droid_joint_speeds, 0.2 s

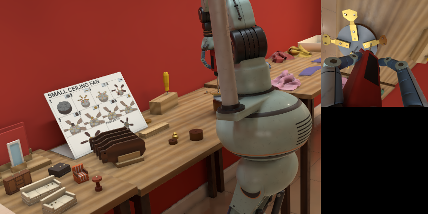R joints 38 24 109 0 41 -28, 366 -308 242, 1 -7 -100, 99 -17 2, 30, tips 0 -40 145, 10 11 144, -9 10 142. Torso joints 314. Base. Camera -743 1194 617, 68 -68 -29, -73 -68 -11

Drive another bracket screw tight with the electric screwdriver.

[0.01, -0.07, -0.02, 0.02, 0.09, -0.18, 0.89, 0.000, 0.000, 0.000, 0.000, 0.000, 0.000, 0.000, 0.000, 0.000, 0.000, 0.000, 0.000, 0.00]
